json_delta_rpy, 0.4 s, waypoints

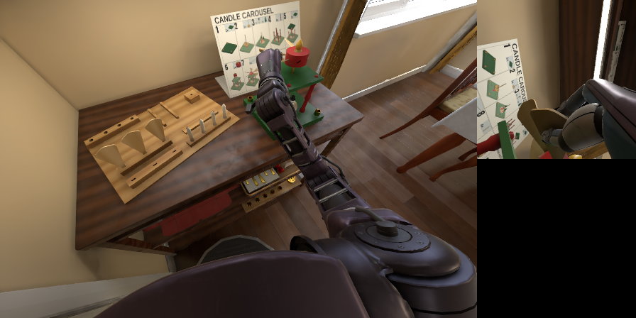R 607 -224 221, 73 -55 -40, 61 27 75, 0, tips 13 31 105, 17 43 106, 3 43 105, -10 40 103, -23 40 92. Base. Camera 120 -16 484, 53 -12 -84, -22 -98 0

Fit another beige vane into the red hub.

{"arm": {"position": {"x": 1.0, "y": 3.4, "z": 0.7}, "rotation": {"roll": 0.2, "pitch": -0.5, "yaw": -0.9}, "thumb": {"thumb_x": -0.1, "thumb_y": 7.9, "thumb_z": -2.8}, "index": {"index_x": 0.0, "index_y": -2.7, "index_z": -0.8}, "middle": {"middle_x": -0.1, "middle_y": -0.2, "middle_z": -0.4}, "ring": {"ring_x": 0.4, "ring_y": -1.9, "ring_z": -0.9}}}
